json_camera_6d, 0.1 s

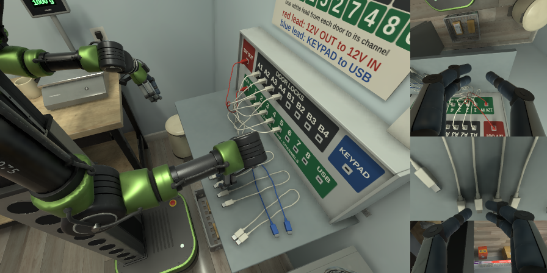R 55 145 675, -9 72 69, 43 65 -62, 22, tips 0 -20 145, 12 19 146, -12 19 146. L -199 -174 803, 42 55 72, -10 -76 64, 24, tips 0 21 146, 12 -20 146, -12 -20 146. Base. Camera 657, -5 -64 -76
{"right": {"position": [0.055, 0.145, 0.675], "rotation": [0.899, -0.241, 0.367, 0.429, 0.655, -0.622], "gripper": 0.022, "thumb": [0.000, -0.020, 0.145], "index": [0.012, 0.019, 0.146], "middle": [-0.012, 0.019, 0.146]}, "left": {"position": [-0.199, -0.174, 0.803], "rotation": [-0.901, 0.343, 0.266, -0.101, -0.762, 0.639], "gripper": 0.024, "thumb": [0.000, 0.021, 0.146], "index": [0.012, -0.020, 0.146], "middle": [-0.012, -0.020, 0.146]}, "base": [0.000, 0.000, 0.000]}

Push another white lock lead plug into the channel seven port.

{"right": {"position": [0.057, 0.159, 0.688], "rotation": [0.898, -0.241, 0.367, 0.430, 0.655, -0.622], "gripper": 0.018, "thumb": [0.000, -0.016, 0.144], "index": [0.012, 0.017, 0.146], "middle": [-0.012, 0.017, 0.145]}, "left": {"position": [-0.199, -0.174, 0.803], "rotation": [-0.901, 0.343, 0.267, -0.101, -0.762, 0.639], "gripper": 0.024, "thumb": [0.000, 0.021, 0.146], "index": [0.012, -0.020, 0.146], "middle": [-0.012, -0.020, 0.146]}, "base": [0.000, 0.000, 0.000]}
